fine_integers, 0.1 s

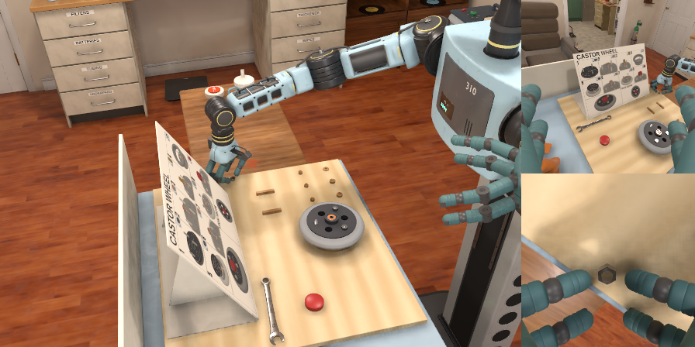R 611 -288 10, 0 0 -100, 75 66 0, 23, tips 19 -20 109, 19 20 109, -19 20 109, -19 -20 109. L 334 345 445, 78 -56 -28, -55 -83 11, 112, tips 19 66 131, 19 -66 131, -19 -66 131, -19 66 131. Base. Camera 721 883 942, -14 -78 -62, -98 21 -4
61099,-28771,1049,-12891,-28608,-54,2339,1862,-1980,10921,1857,1979,10893,-1857,1982,10937,-1857,-1988,10893,33420,34514,44524,21453,-5513,15591,11170,1859,6612,13103,1857,-6615,13101,-1857,-6614,13101,-1857,6615,13100,0,0,0

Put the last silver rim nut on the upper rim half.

61022,-28808,1141,-12898,-28610,-52,2315,1861,-1910,10922,1857,1980,10905,-1857,1990,10874,-1857,-1995,10883,33388,34529,44530,21447,-5520,15609,11170,1859,6612,13103,1857,-6616,13100,-1857,-6616,13100,-1857,6616,13100,-13,7,0
